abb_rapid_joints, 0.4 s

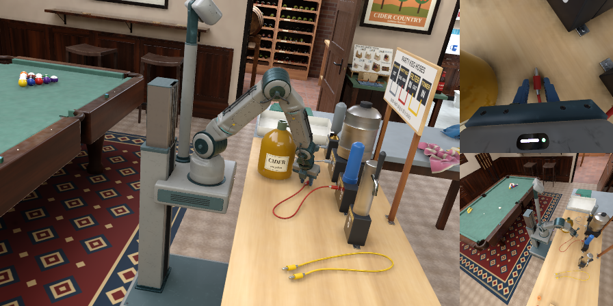R joints 26 35 40 127 24 10 -83, 499 150 16, 21 45 -87, 90 -43 0, 30. Torso joints 447. Base. Camera 254 -1494 797, -7 92 -39, 99 12 11
MoveAbsJ [26.5,35.4,40.0,126.8,23.8,9.6,-82.6], vmax, fine, tool0;
g_MoveTo 30.1;
Set_torso [447.3];
Set_base [0.0,0.0,0.0];

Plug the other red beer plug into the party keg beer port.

MoveAbsJ [26.5,36.1,40.0,126.9,23.6,8.8,-82.9], vmax, fine, tool0;
g_MoveTo 0.0;
Set_base [0.2,0.0,0.0];
